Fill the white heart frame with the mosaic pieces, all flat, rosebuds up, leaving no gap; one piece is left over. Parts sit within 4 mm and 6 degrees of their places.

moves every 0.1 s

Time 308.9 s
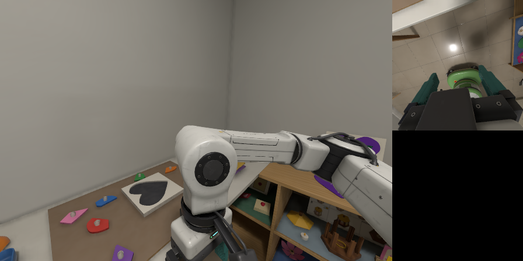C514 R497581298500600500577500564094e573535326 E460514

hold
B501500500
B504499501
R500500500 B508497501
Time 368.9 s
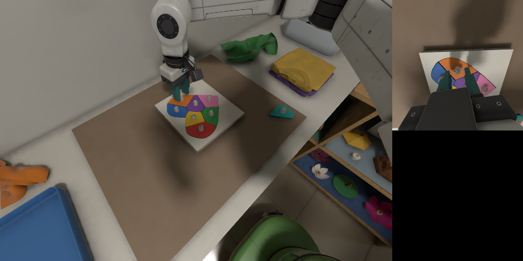C560 R489594341500600500565500576032e570523336 E460560

R511453492500500500540
R517452487500500500540
R523456483500500500540
R527460480500500500540
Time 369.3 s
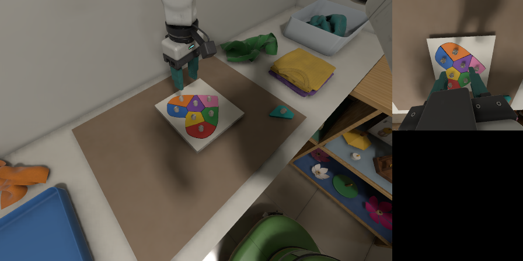C560 R495575337499600500565500576055e578512333 E460560

R530467478500500499539
R531473477
R529480479
R523487483
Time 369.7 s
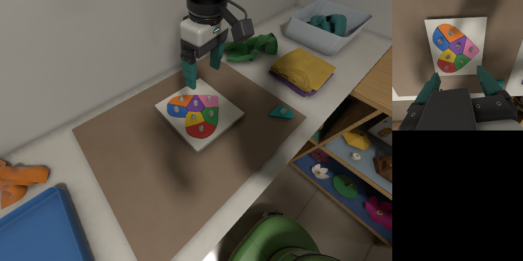C560 R508563328500600501565499576091e590504328 E460560

R515493489
hold
hold
R500500500
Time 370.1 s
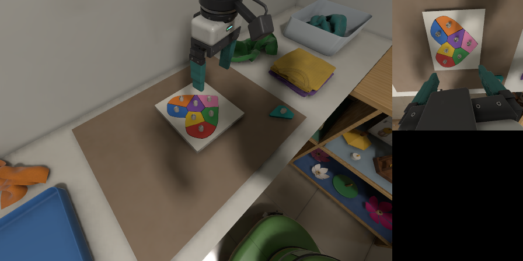C560 R512561325500600500565500576094e594503326 E460560

hold
hold
hold
hold
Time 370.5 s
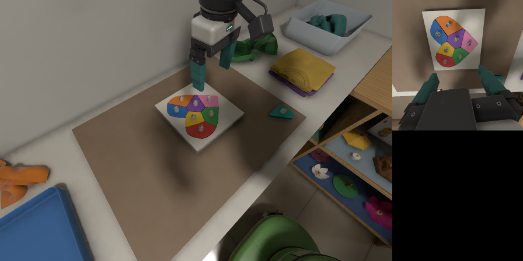C560 R512561325500600500565500576094e594503326 E460560

hold
hold
hold
hold
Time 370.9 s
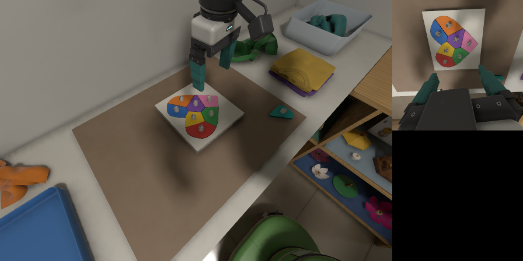C560 R512561325500600500565500576094e594503326 E460560

done
